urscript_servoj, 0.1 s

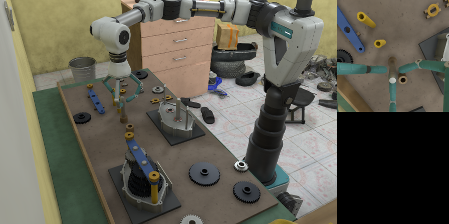R joints 100 22 -100 57 -81 87 88, 686 -96 931, 0 0 -100, -58 81 0, 28, tips 0 -21 167, 18 10 167, -18 10 167. Torso joints 316. Base. Camera 870 830 1563, -31 -76 -57, -93 37 1
servoj([1.7455, 0.3884, -1.7461, 0.9904, -1.4158, 1.5184, 1.5405])
rq_move(214)
set_thumb([0.000, -0.021, 0.167])
set_index([0.018, 0.010, 0.167])
set_middle([-0.018, 0.010, 0.167])
set_torso([0.316])
set_base([0.000, 0.000, 0.0000])

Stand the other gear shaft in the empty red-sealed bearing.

servoj([1.7451, 0.3872, -1.7457, 0.9876, -1.4156, 1.5177, 1.5392])
rq_move(218)
set_thumb([0.000, -0.019, 0.167])
set_index([0.015, 0.008, 0.167])
set_middle([-0.016, 0.009, 0.167])
